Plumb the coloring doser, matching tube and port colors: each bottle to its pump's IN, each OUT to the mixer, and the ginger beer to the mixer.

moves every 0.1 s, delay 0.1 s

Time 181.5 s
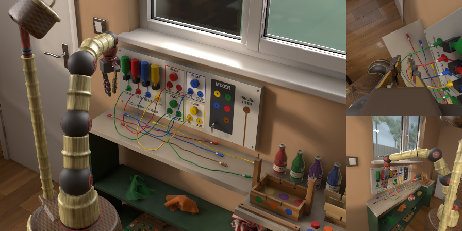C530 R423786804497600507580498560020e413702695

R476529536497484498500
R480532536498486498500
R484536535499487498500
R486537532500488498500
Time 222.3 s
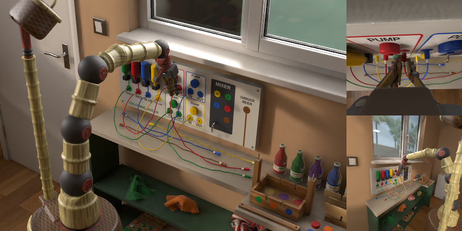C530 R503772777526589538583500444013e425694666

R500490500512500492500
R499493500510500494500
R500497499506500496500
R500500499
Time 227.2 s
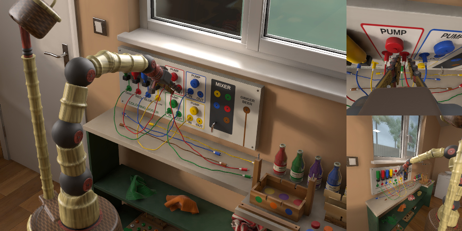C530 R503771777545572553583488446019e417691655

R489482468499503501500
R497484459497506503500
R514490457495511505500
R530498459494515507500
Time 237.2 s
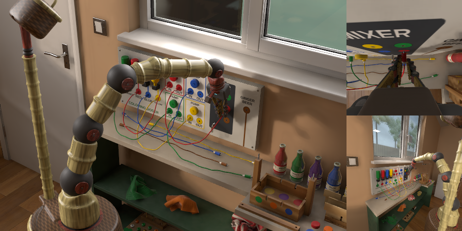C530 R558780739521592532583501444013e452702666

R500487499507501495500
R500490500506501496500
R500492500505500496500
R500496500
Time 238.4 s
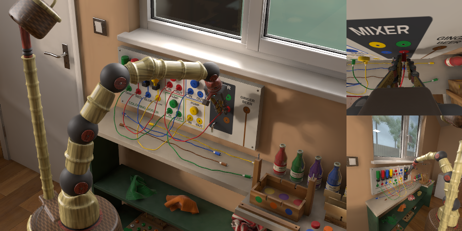C530 R558777739527588540582500443013e448699662

hold
hold
hold
R501500500501500500493
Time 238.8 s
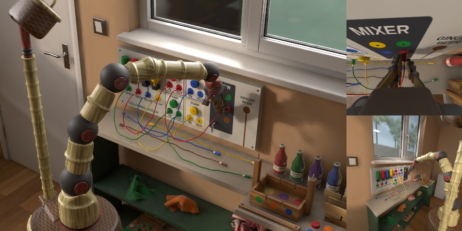C530 R558778739527588540582500443013e448699662

R501500500501500500493
R500500500500501499493
hold
R500500500500500500500
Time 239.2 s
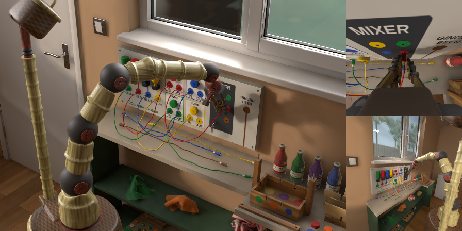C530 R558778739528587540582500443013e447699662

hold
hold
R501500500501499498500
R501500499502498497500
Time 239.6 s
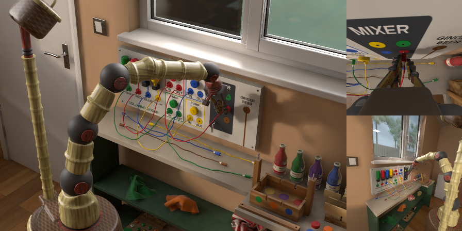C530 R558778739528587541583500444012e448699662

R502499500503499498500
R502499502502500500500
R504498504502500501500
R505499506502500501500
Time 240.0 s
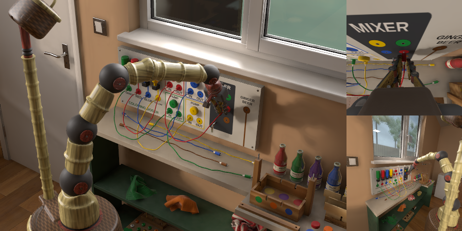C530 R558778739527586544584502445012e448700662

R506499508502500501500
R507499509503501501500
R508500510504501501500
R508500510505501502500
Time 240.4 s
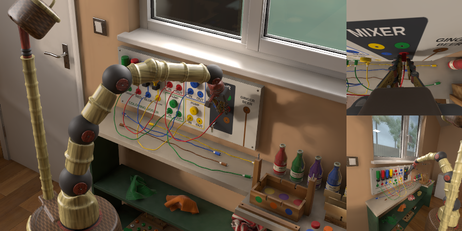C530 R559778740523586546584506446012e451701663

R508500510505501502500
R508500510505501501500
R506500507504501500500
R503500503
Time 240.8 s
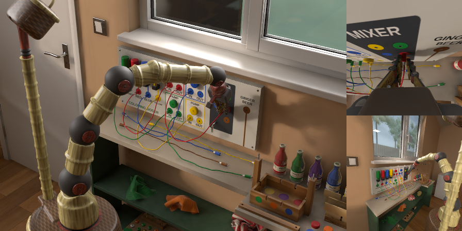C530 R559778740520585550583512446012e453702662

R502500501
R501500500502501499500
hold
R501499500
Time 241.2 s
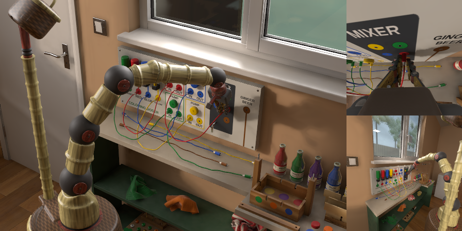C530 R559778740520584551583513446012e452701661

hold
hold
R500499500502501499500
R501500500503501498500
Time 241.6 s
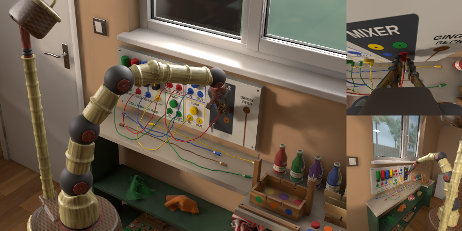C530 R559778740520583551583513446012e451701661

R502500502502501497500
R504499505500501496500
R506500508499501495500
R508500511499500493500
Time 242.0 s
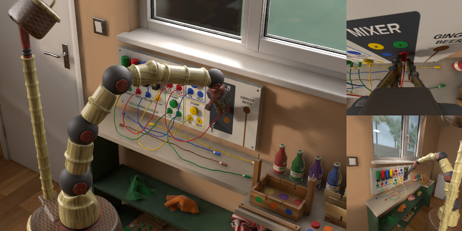C530 R559778740524583551583510445012e450701661

R509500512498500493500
R508500511497501493500
R505499507
R502499502
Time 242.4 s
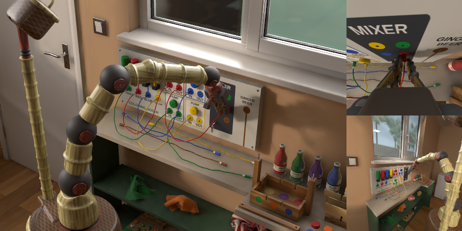C530 R559778740529584546583501445012e448700662

R501499500501500498500
R500499500
R500499500
hold
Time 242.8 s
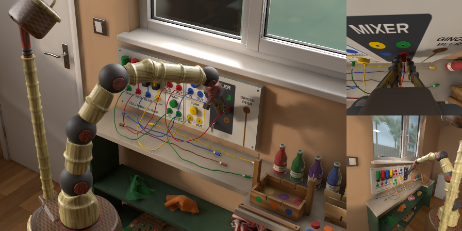C530 R559778740530583547584500445012e447699661

hold
R500499500501500500510
R500499500501500500507
hold
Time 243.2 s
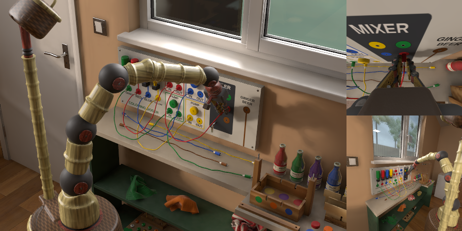C530 R559778740530583547584501445012e447699661

hold
hold
R500499500500500499500
hold
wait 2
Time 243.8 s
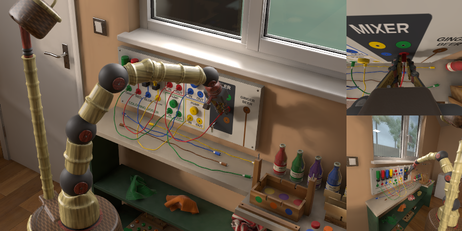C530 R559778741530583547584500445017e447699661

R499498498
R496494494
R492489487500501500500
R491484477499503501500
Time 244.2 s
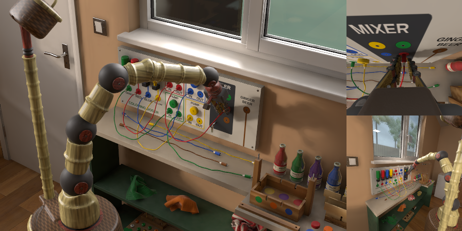C530 R558778739531583547584500445019e444698659

R492482467498507502500
R497486461497512503500
R504492462496515504500
R509499466495516506500
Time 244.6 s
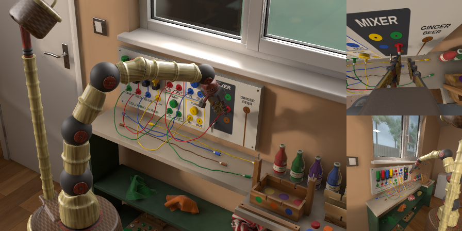C530 R556772725534585540576501435019e438695654

R513503469495517506500
R514507472496518506500
R515511475497517506500
R516515479497517506500
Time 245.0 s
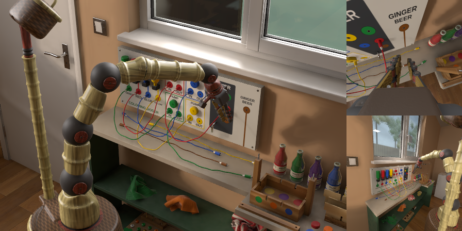C530 R561774713534590526557503418019e443696655

R518519482498517506500
R518521484498517506500
R518522484498517507500
R518521485499517507500
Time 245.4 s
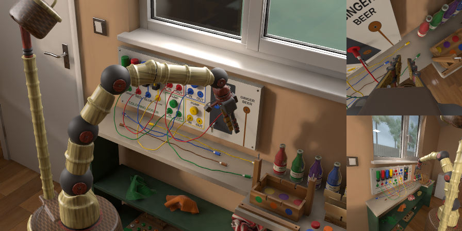C530 R569783705530594515534504406019e453701658

R518522485499517506500
R518522485499517506500
R518522485499516506500
R518522485499516507500
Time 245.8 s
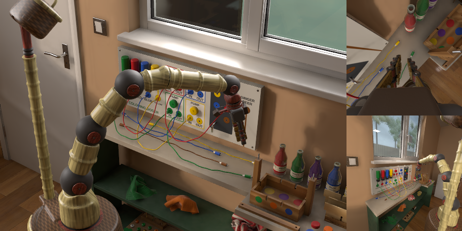C530 R578793699523597507509505401019e466708661

R518522485499517507500
R517522486499517506500
R516523487499517506500
R513524488500516506500
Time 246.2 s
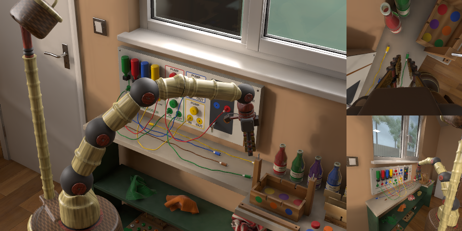C530 R586803693514599501483503401019e479718662

R510526491500516506500
R507525494501516506500
R503525497501515505500
R501521498501512504500
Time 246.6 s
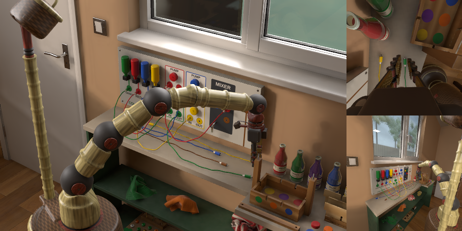C530 R591815690504600499460501408019e488727663

R499516500501509503500
R498509500501506501500
hold
hold
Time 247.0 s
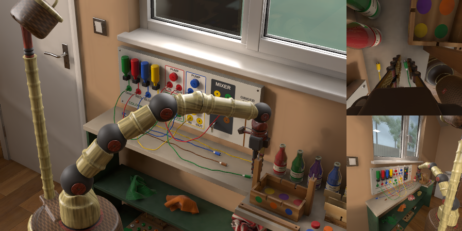C530 R591822689500600500449500414019e491730663

hold
hold
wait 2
R498497501
R498497502
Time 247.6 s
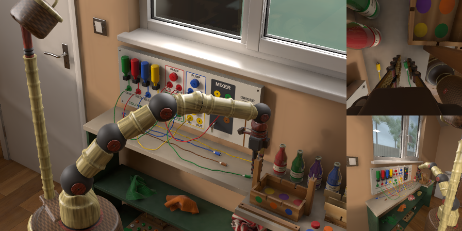C530 R591821689500600500449500414019e491730663

hold
hold
hold
R492501502500497500500
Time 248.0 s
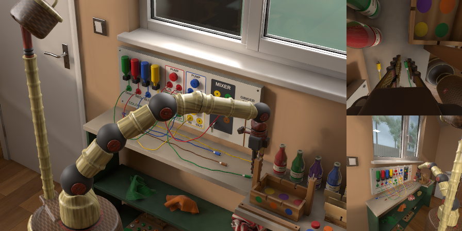C530 R590821690500600500449500414019e491730663

R485504504500493500500
R479507507500491500500
R477508507500490500500
R481511506500491500500
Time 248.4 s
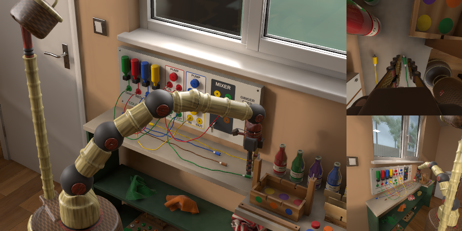C530 R583825692500600500460500408019e486725664

R487512504500494500500
R493513502500497500500
R497512501
R499507500
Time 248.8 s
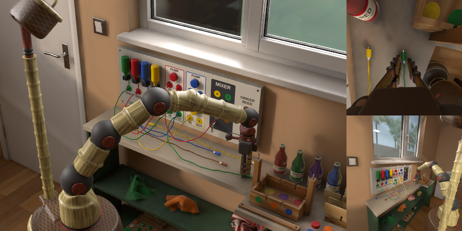C530 R580831693500600500466500406019e485725664

hold
hold
R499501499500500500492
hold
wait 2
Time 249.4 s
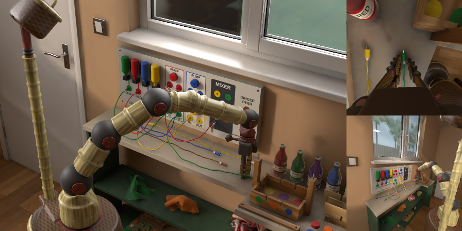C530 R580831693500600500466500406019e485726664

hold
hold
hold
hold
R499490500
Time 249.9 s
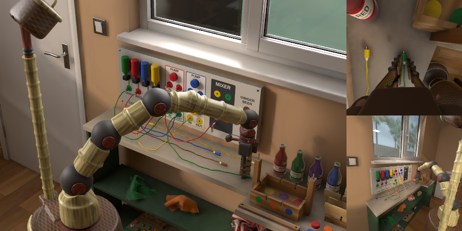C530 R580831693500600500466500406013e485726664

R497478500500499500500
R492464497500496499500
R486457494500493497500
R478456490500489496500
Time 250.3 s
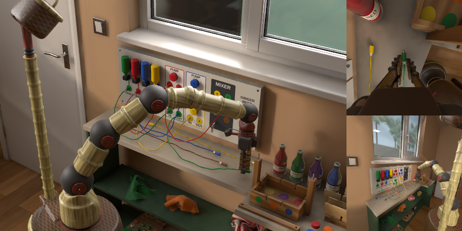C530 R577819692502600500471501404013e479719663

R472459488500485496500
R470462487499483496500
R470463487499482495500
R470463488499482495500
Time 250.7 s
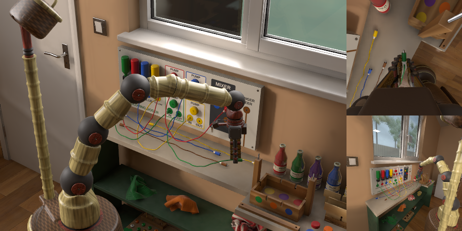C530 R565803687509600501495502400013e461705657

R471462490499483496500
R472462496500483496500
R474462502500483496500
R476461510500483496500
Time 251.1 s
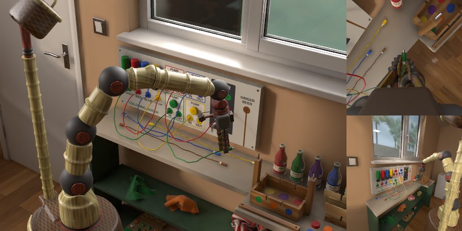C530 R553787685516599504521501402013e444696652

R478461517501483496500
R480463521502483496500
R483465524502482496500
R489470529502482496500
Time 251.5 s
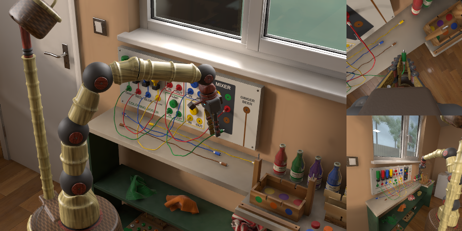C530 R544771693521597511546500411013e433692650

R494476533503483497500
R501485538503483497500
R507491542503483496500
R511496544504483496500
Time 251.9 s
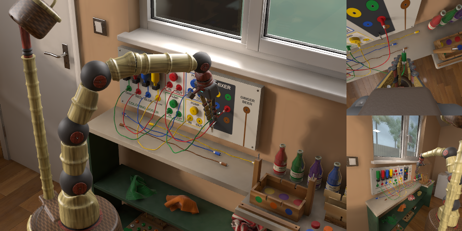C530 R545764710522596520567500426013e434693653

R512497545504483497500
R514500542504486497500
R515503538503490497500
R513505527502494498500
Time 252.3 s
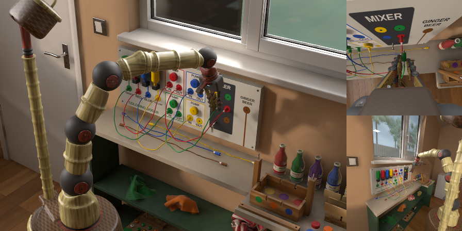C530 R551765729521594528581500441013e444697660

R510505517
R506502507
hold
hold
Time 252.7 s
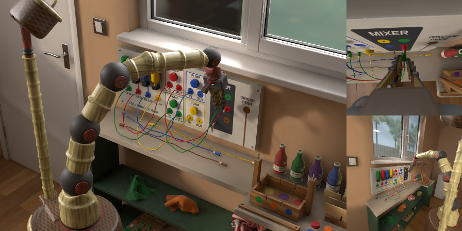C530 R554767734521593529582500443013e447699663

hold
hold
hold
R500499498
R500499497
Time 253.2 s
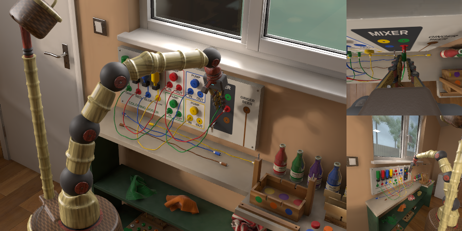C530 R554767734521593529582500443013e447699663

hold
hold
hold
R503499505
R507499510
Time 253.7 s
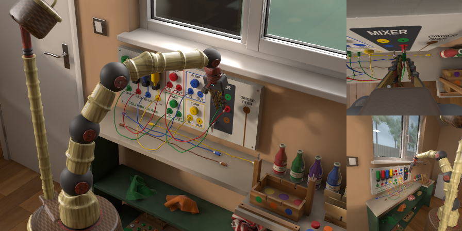C530 R554767733521593529582500443013e448699663

R507498511
R505495508
R503494506501500500500
R502495504
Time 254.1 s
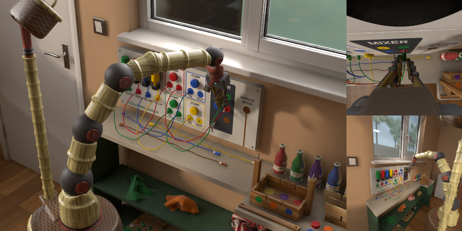C530 R557766738520593529582500443013e452701666

R503496502
R504496502
R502495501502500499500
R500493500504500497500
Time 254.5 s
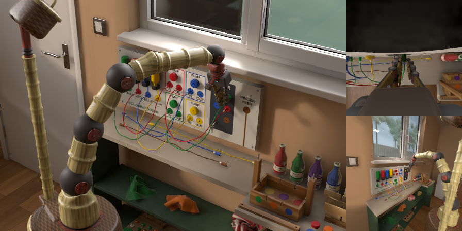C530 R558766739520593530582501443013e453702666

R500489499506500495500
R499487499507500495500
R499488500506500495500
R500491500505500496500
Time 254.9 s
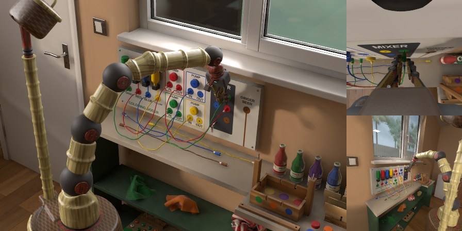C530 R558763739525590537582500443013e448699663

R500497500
R500501500502500499500
hold
hold
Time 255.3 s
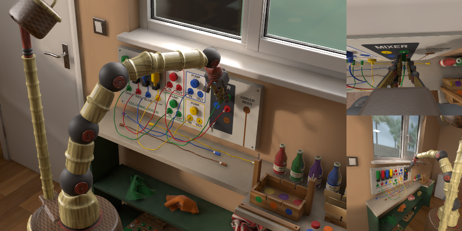C530 R558763739527587540582500443013e447698662

hold
hold
hold
hold
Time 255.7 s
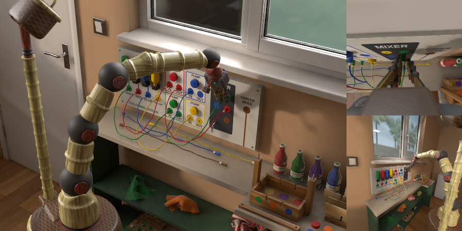C530 R558763739527587540582500443013e447698662

hold
hold
hold
hold
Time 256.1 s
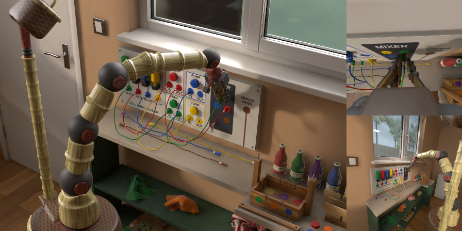C530 R558763739527587540583500443013e447698662

R500500500500500500493
R500500500500500500493
R500500500500501500493
hold
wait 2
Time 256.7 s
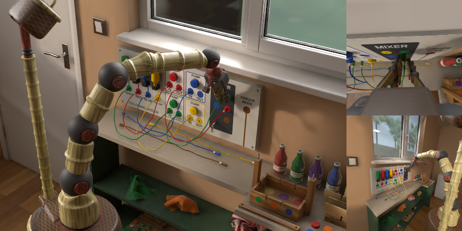C530 R558763739528587540582500443012e447698662

R501500500501499500500
R501500500503498499500
R502500500504498498500
R502499502
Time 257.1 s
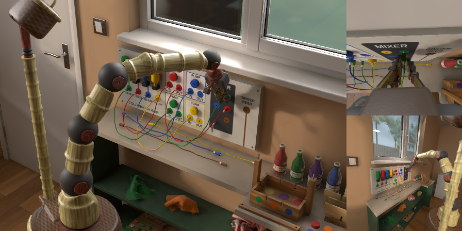C530 R558763739527586544584501445012e446698661

R502499503500500497500
R504499506499501497500
R505499507499501497500
R506499509500500497500
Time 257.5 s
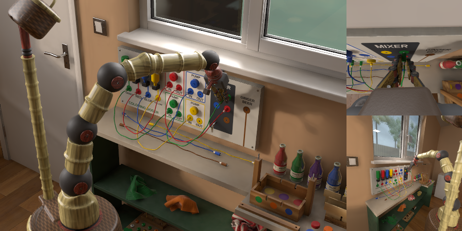C530 R558763740530586542583498445012e446698662

R507499509501500496500
R506500509500500495500
R507499511499500494500
R507500511499500494500
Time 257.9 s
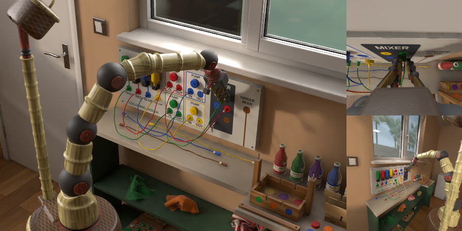C530 R559763740533586540583493445012e446698663

R507500511500500494500
R505500507
R503500503
R501500501
